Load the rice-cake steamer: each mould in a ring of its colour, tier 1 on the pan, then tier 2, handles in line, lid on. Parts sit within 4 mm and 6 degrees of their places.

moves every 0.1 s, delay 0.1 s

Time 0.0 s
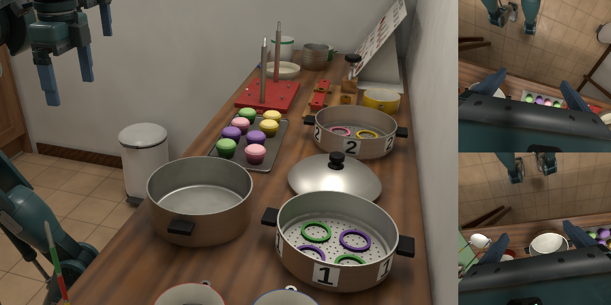C530 R423571437501600500522500598110e402528367 L420565500499600500521500598110e392504570

hold
B501501500
B502503499
B504506499
B507510499
B510514498
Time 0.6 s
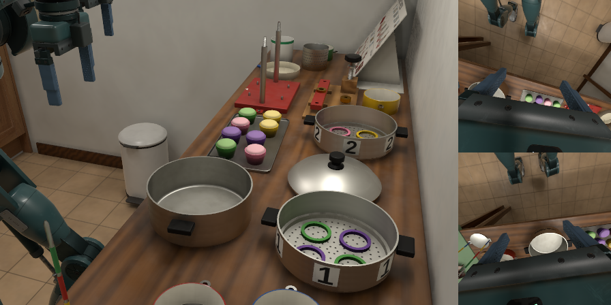C530 R424571438501600500522500598110e404528369 L422565502499600500521500598110e394504572

B512517497
B513520497
B515522497
B517525496
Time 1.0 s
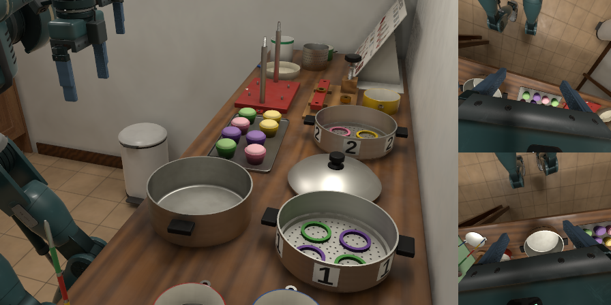C530 R430571443500600500522500597110e408528373 L428565506499600500522500598110e400504576

B519528495
B521530495
B523532495
B524534495
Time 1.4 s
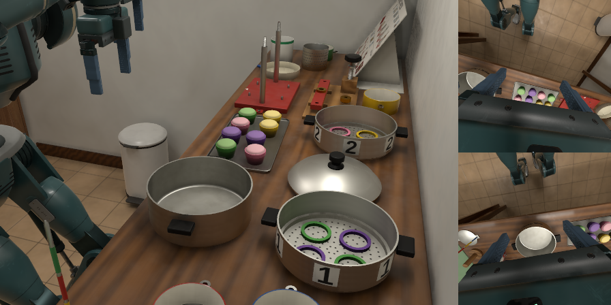C530 R441571453501600500524500597110e420528384 L440565516499600500523500597110e415504587

B525536494
B526537494
B527538494
B527539494
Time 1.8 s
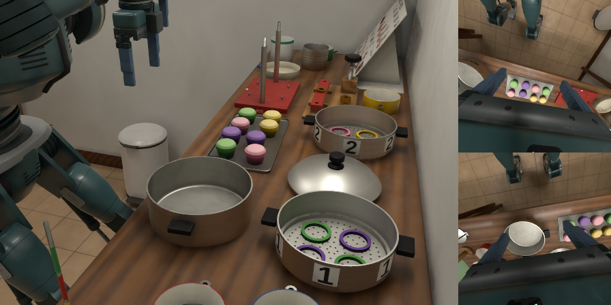C530 R453571462501600500525500597110e429528392 L453565525499600500525500597110e427504596

B528540493
B528540493
B528541494
B528540494
